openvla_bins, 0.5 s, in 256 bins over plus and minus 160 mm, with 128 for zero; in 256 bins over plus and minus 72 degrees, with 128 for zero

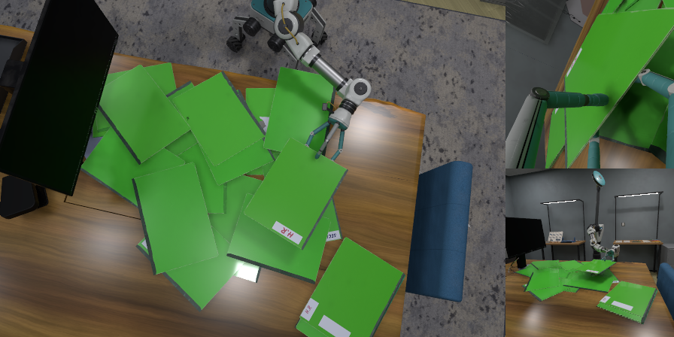R 227 -35 1353, -53 85 -1, 11 8 99, 62, tips 0 22 184, 34 30 200, -35 29 200. Base. Camera 1418, 1 -25 -97

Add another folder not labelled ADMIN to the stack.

128 128 128 128 128 128 90 128 128 128 128 128 128 128 128 128 230 79 128
